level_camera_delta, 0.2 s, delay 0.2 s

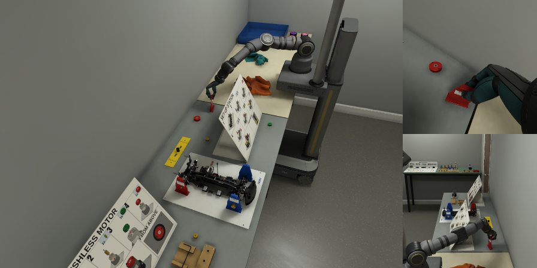R 4 979 1381, -1 93 -37, -93 13 35, 0, tips 12 30 104, 19 40 105, 4 45 104. Base. Camera 1066, -4 68 73, 100 6 0

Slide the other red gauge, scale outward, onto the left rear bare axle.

R500483500t504518493i498491496m500495498 B500500500
